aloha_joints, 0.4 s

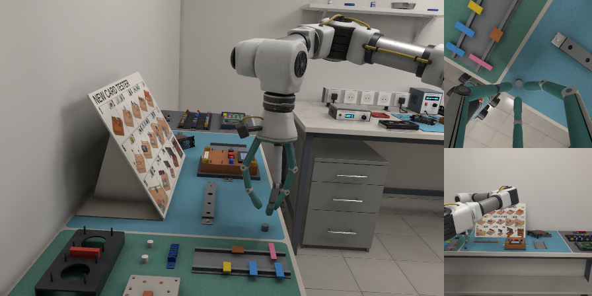R joints 107 34 -104 100 -81 82 -39, 502 -58 58, 0 0 -100, 23 -97 0, 24, tips 0 -18 199, 16 9 200, -16 9 200. Torso joints 293. Base. Camera 486 633 398, 16 -94 -31, -98 -19 6
[1.872, 0.586, -1.807, 1.743, -1.412, 1.428, -0.674, 0.14, 0.000, -0.018, 0.199, 0.016, 0.009, 0.200, -0.016, 0.009, 0.200, 0.293, 0.000, 0.000, 0.000]

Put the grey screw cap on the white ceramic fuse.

[1.836, 0.585, -1.823, 1.740, -1.448, 1.397, -0.673, 0.14, 0.000, -0.018, 0.199, 0.016, 0.009, 0.200, -0.016, 0.009, 0.200, 0.293, 0.000, 0.000, 0.000]
